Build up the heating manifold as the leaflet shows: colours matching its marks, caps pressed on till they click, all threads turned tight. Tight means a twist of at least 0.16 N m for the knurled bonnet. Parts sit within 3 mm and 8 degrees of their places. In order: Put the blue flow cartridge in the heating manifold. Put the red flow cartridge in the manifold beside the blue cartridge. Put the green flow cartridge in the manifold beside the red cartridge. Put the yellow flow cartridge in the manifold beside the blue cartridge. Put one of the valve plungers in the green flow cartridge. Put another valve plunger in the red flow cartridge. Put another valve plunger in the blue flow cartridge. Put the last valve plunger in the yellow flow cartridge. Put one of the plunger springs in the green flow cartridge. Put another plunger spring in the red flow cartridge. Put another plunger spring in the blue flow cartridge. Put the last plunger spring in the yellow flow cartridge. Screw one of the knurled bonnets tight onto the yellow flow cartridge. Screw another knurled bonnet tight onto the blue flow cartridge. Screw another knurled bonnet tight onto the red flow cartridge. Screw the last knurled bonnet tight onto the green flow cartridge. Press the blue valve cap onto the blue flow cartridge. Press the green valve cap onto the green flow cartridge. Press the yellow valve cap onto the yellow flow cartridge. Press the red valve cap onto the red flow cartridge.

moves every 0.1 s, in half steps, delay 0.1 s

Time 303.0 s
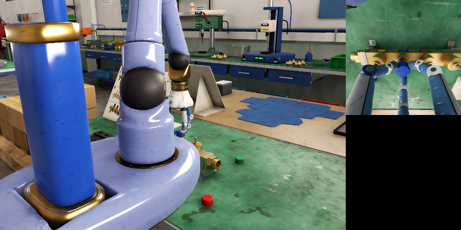C517 R504593505500600500471500596029t500477646i519510647m480512646e485463465

R512464500t500493500i507504500m495503500
R525456500i508505500
R549468502t500495501
R574486502t500498501i503502500m497501501
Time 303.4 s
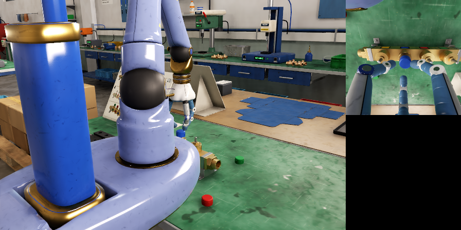C517 R507586505500600500471500596040t500471646i524514646m476514646e485460459

R590504501
R596516500
R597522498
R596522500
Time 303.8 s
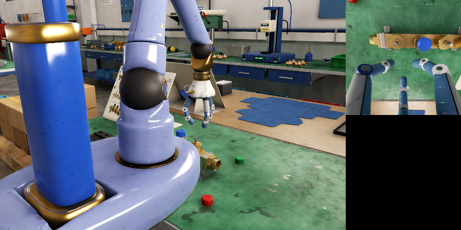C517 R525586505499600500471500596045t500469646i527516646m473515647e492462463

R596522500501502498500
R594524499
R584538500
R571554500
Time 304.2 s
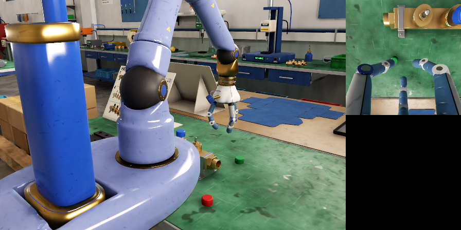C517 R546591505499600500472500596045t500469646i527516646m473515647e504469470

R547564501e543544537
R523564499
R507550499
R503536499
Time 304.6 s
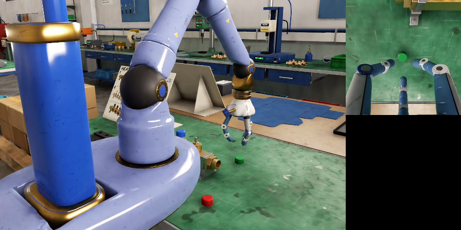C517 R557604505499600500472500596046t500469646i527516646m473515647e514478478

R500520500501500498500
R498510499
hold
R500500500
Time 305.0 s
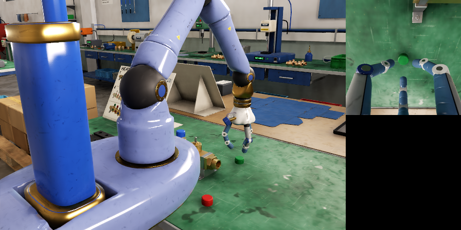C517 R557609505500600500472500596046t500469646i527516646m473515647e516481480

hold
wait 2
R500510500t500505500i497498500m504498500
R498524499
R499536497t500505500i497498500m505498500
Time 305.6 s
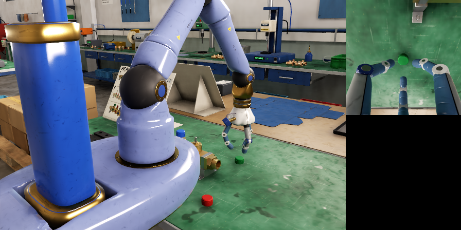C517 R557610505500600500472500596044t500471646i526515646m474515647e517482480

R499542497t500505500i497498500m504498500
R500536500t500505500i497498500m504497500
R500528500t500505500i497498500m504497500
R500516500t500505500i497498500m504497500
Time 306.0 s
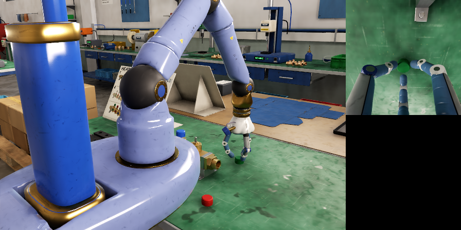C517 R557618505500600500472500596032t500478646i522513646m479512647e521487483

R500508500t500499500i497498501m501500500
Rt500511495i487493494m514492493
Rt500522488i473485483m528484482
Rt500531481i465480472m536479470
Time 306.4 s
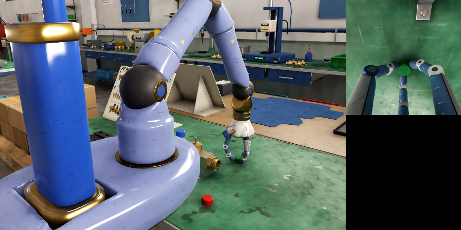C517 R557621505500600500472500596028t500479646i520511647m481511647e522488483

R499498502t500525486i471483480m530482478
R496490503t500521489i476486485m525485483
R491478504m525485484
R475468512
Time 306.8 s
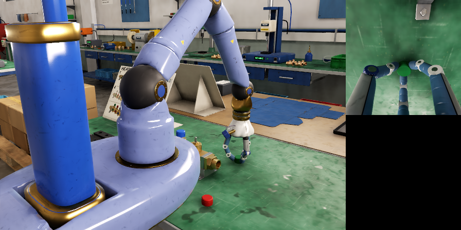C517 R557620505500600500472500596025t500481646i519511645m483510646e521488483

R457462520
R438460530
R424460539
R414460544
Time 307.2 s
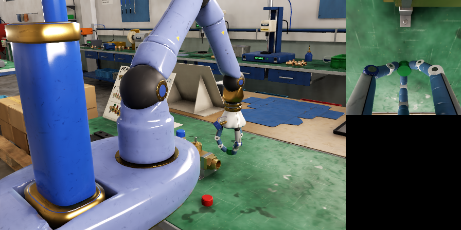C517 R548612509500600500472500596025t500481646i519511645m483510646e513481483

R409462546i475486484e422476505
R409462546t500522488i473485483m526483482
R409462546i474485484m525484483
R409462546i473485483m526483482
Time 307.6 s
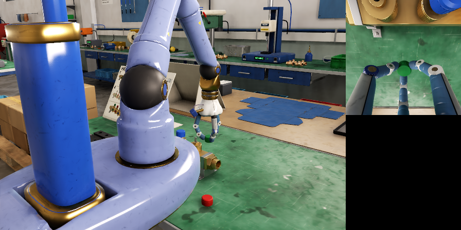C517 R529604519500600500472500596025t500481646i519511645m483510646e496476483

R409462546i474485484m525484484
R406460542t500521489i475486484
R404462534t500522488i473484483m526483482
R403462520t500521489i475485484m525484484
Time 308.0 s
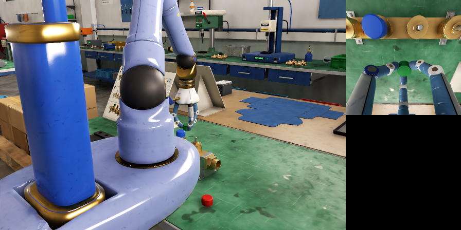C517 R508595529500600500472500596025t500481646i519511645m483510646e483472481

R401462506
R412466495
R425476491t500524487i472483481m528482480
R446492491t500523487i473484482m527483481
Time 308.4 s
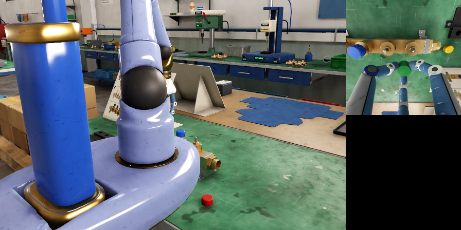C517 R488587531500600500472500596025t500481646i519511645m483510646e473468474

R464504494t500521489i475485484m524484484
R483508498
R494506499
hold
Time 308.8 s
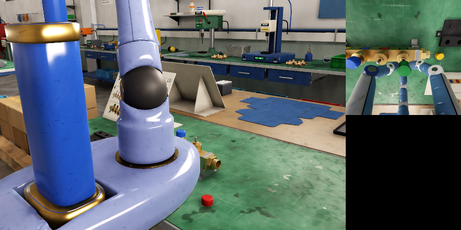C517 R479587530500600500472500596025t500481646i519511645m483510646e470467473

R501502498
hold
hold
hold
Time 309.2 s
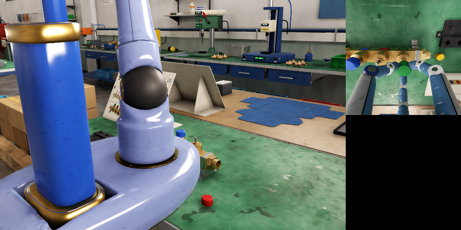C517 R479588529500600500472500596025t500481646i519511645m483510646e470467473

R502500501
R504504500
R504508500
R503510499
R501510498e492506507
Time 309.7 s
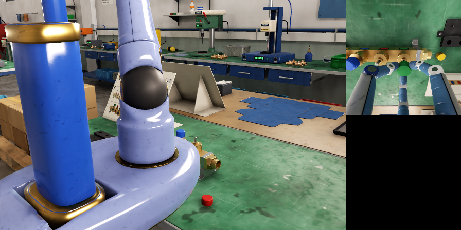C517 R480589530500600500472500596025t500481646i519511645m483510646e470468474

R501510498
R500510500
R500510500
R500510500
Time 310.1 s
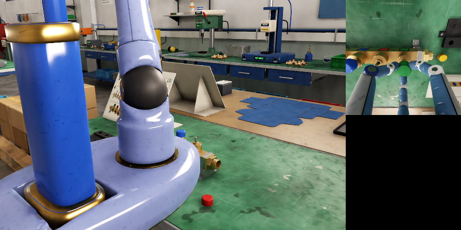C517 R480591529500600500472500596025t500481646i519511645m483510646e469469475

R500510500
R502510501
R502510501
R500508500
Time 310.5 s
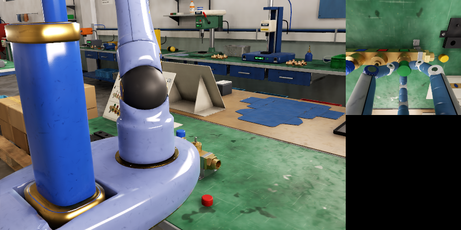C517 R480594530500600500472500596025t500481646i519511645m483510646e469470477

Rt500523488i474483483m525483483
R500506500t500525486i471482479m529481479
Rt500528483i468480475m532479475
R500500500t500529482i467480474m533479474
hold
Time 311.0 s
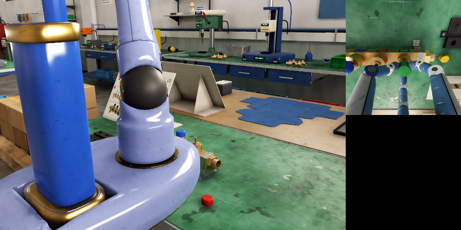C517 R480594529500600500472500596024t500481646i519511645m483510646e469470477

hold
hold
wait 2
R500506500
R500512500t500527484i469481477m531480476
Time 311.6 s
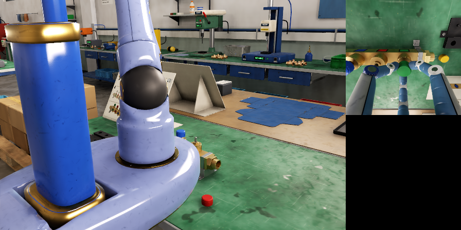C517 R480594529500600500472500596024t500481645i519511645m483510646e469470477

R500516500i469480477m532479476
R500520500t500528483i467479475m533478474
R500520500i467481476m535480473
hold
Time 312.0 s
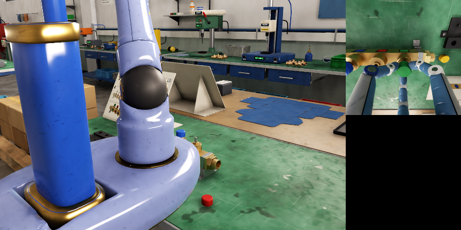C517 R480595530500600500472500596024t500481645i519511645m483509645e469471478

R500512500
R500506500
R500502500
R500498500
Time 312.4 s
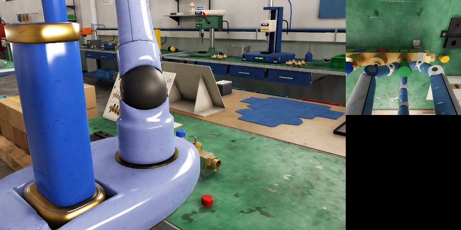C517 R480595529500600500472500596024t500482645i519511645m483510645e469471477

hold
Rt500526485i468482478m532481476
Rt500520489i474485484m526484483
Rt500520490i475486485m525484484
hold
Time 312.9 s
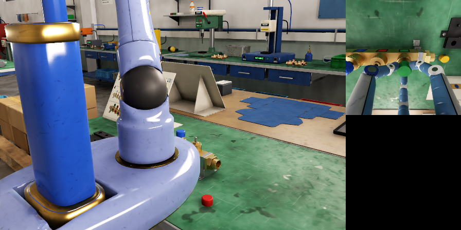C517 R480594529500600500472500596025t500481645i519511645m483511646e469470477

R500496500m525484483
R500492500
R500490500
R500500500t500524487i472484481m529483480
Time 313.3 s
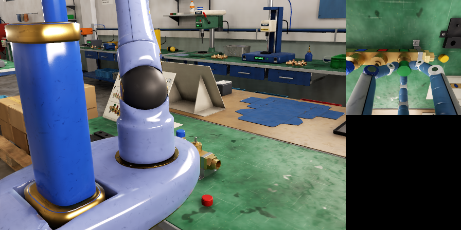C517 R480594529500600500472500596025t500481646i519511645m483510646e469470477

Rt500526485i470483479m530482478
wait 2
Rt500525486
hold
Rt500522488i474485483m526484482
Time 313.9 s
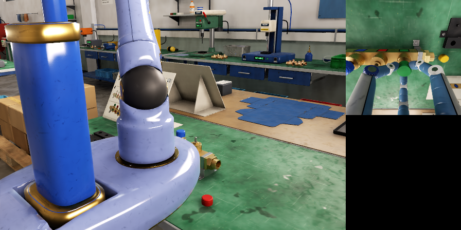C517 R480594530500600500472500596025t500481645i519511645m483510646e469470477

R501498498t500509496i488493495m512493494
R501496498t500499500i500500501m500500501
R500496500t500499500i501500500m499500500
R500494500t500499499i501501499m499500499
R500488500t500499499i501501499m499501499
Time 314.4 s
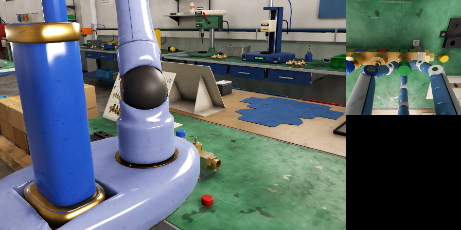C517 R480593529500600500472500596029t500479646i521512647m481511647e469470476

R500478500t500496500i503502500m496502500
R493464510t500491500i506504500m493504500
R484454521t500492501i505503501
R468462542i502501501
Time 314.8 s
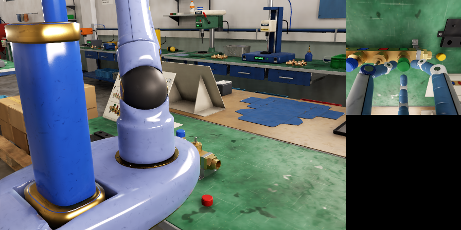C517 R479589530500600500472500596038t500474646i524514646m478513646e469468474

R451478565m498501501
R439496578
R435506583
R435516583
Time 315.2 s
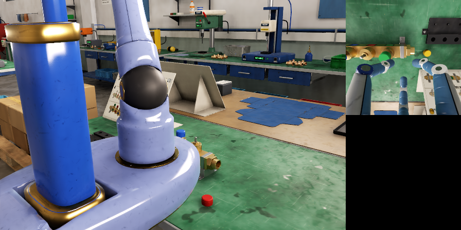C517 R469583543500600500472500596046t500469646i527515647m473516647e465472478

R438524580e464562553
R449548564
R464576546
R481586526
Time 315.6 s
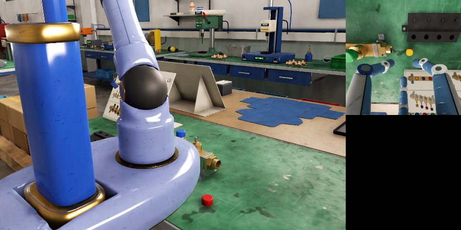C517 R457589559501600499472501596046t500469646i526515647m473516647e458485490

R495582509
R500562500
R501544498
R503526499
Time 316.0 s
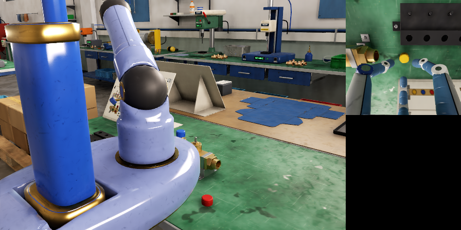C517 R454606563500600500472501596046t500469646i526515647m473516647e456496497

R503514499
hold
hold
R500500500
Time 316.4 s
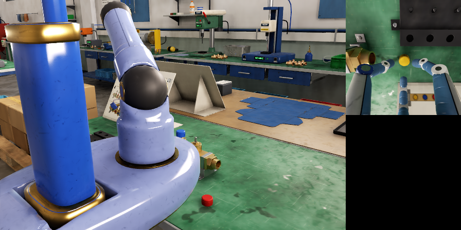C517 R454609563500600500472500596046t500469646i526515647m473516647e456498498

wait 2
R500510500t500501501i498499500m502498500
R499524502t500504501i495497500m505497500
R498536504t500505500m505497500
R499540502t500506500i495497500m505497500
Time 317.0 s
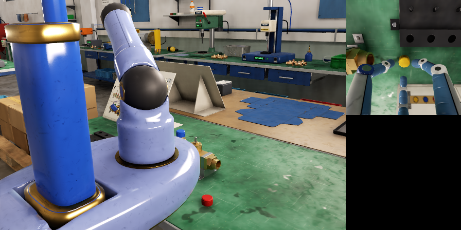C517 R454612563500600500472500596042t500471647i525514647m475514647e456499499

R500536500t500506500i495497500m505497500
R500528500t500506500i495497500m505497500
R500518500t500506500i495497500m505497500
R500510500t500506497i492496496m508495496
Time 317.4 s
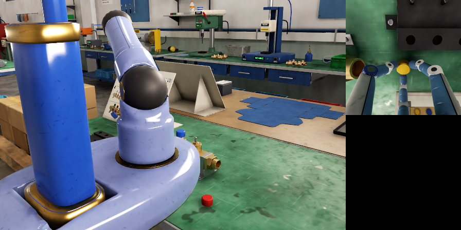C517 R454620563500600500472500596029t500478647i520511647m480511647e456504502

Rt500518491i477487486m522487486
Rt500528483i466481474m534481474
Rt500531481i463479470m536479471
R500498500
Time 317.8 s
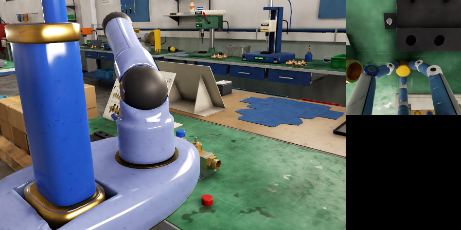C517 R454621564500600500472500596024t500480646i518510646m483510646e456505502

R500488500t500529482i464479471
R501476498
R504458497
R511442497
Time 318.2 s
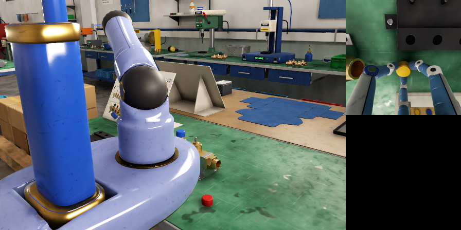C517 R454619563500600500472500596024t500481646i518510646m483510646e456503501

R533434490e510454478
R556436480
R576446473
R591458470498498499500
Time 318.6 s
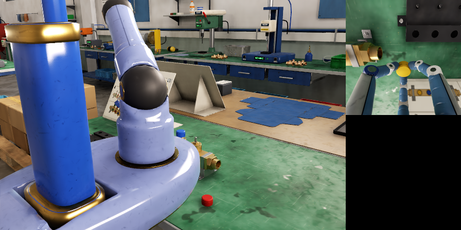C517 R460605561500600501472499596024t500481646i518510646m483510646e459493496

R595466467
R596468466
R596470466
R598470467
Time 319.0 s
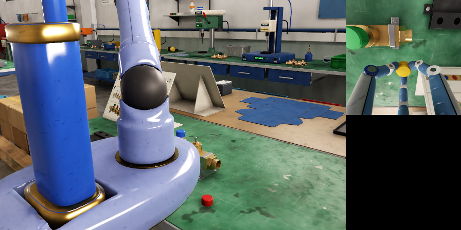C517 R481597554500600500471500596024t500481646i517510646m483510646e470483492

R598470467
R598470467
R598468467
R595470467e536484481
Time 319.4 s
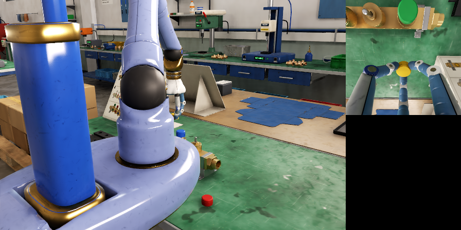C517 R502591547500600500471500596024t500481646i517510646m483510646e481477487

R588472468e531488485
R578474474t500528483m536480471
R562480479
R545486484
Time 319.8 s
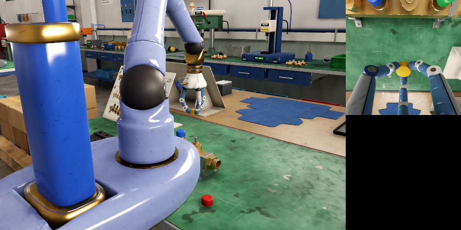C517 R521585540500600500471500596024t500481646i518510646m483510646e488474483

R523492492
hold
R500500500
hold
